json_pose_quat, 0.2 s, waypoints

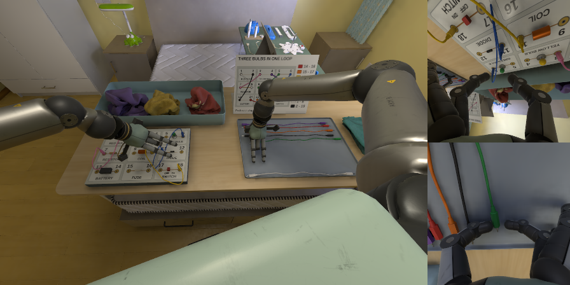R 514 -360 6, -4 1 -100, -98 21 4, 18, tips 0 -19 129, 23 102 129, 0 17 131, -23 101 131. L 577 78 149, 30 -40 -86, 75 66 -5, 32, tips 0 26 145, 23 -102 129, 0 -24 147, -23 -102 130. Base. Head -19 54. Camera 125 -24 685, 55 -19 -81, -32 -95 0
{"right": {"position": [0.514, -0.360, 0.006], "rotation": [0.010, 0.628, -0.778, -0.018], "gripper": 0.018, "thumb": [0.000, -0.019, 0.129], "index": [0.023, 0.102, 0.129], "middle": [0.000, 0.017, 0.131], "ring": [-0.023, 0.101, 0.131]}, "left": {"position": [0.577, 0.078, 0.149], "rotation": [0.227, 0.394, 0.882, -0.127], "gripper": 0.032, "thumb": [0.000, 0.026, 0.145], "index": [0.023, -0.102, 0.129], "middle": [0.000, -0.024, 0.147], "ring": [-0.023, -0.102, 0.130]}, "base": [0.000, 0.000, 0.000], "head": [-0.323, 0.944]}

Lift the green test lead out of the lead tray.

{"right": {"index": [0.023, 0.102, 0.130], "ring": [-0.023, 0.103, 0.128]}, "left": {"rotation": [0.229, 0.394, 0.881, -0.125], "middle": [0.000, -0.025, 0.147], "ring": [-0.023, -0.103, 0.129]}, "base": [0.000, -0.001, 0.001], "head": [-0.321, 0.944]}
